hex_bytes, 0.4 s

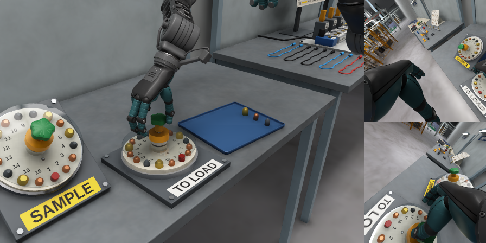R -63 376 694, 0 100 0, -69 0 -72, 68, tips 20 1 124, 24 85 125, 6 85 125, -10 40 66. L 158 71 588, 0 100 0, 68 0 74, 96, tips 15 12 123, 21 -106 124, 4 -106 125, -13 -107 122. Base. Camera 507, 1 47 88, 100 -1 0

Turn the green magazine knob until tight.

7B08A07FD80F81063C77D7D1839805800800800800800800800800800800800800800800800000800800800800800800800800800800800800800800800
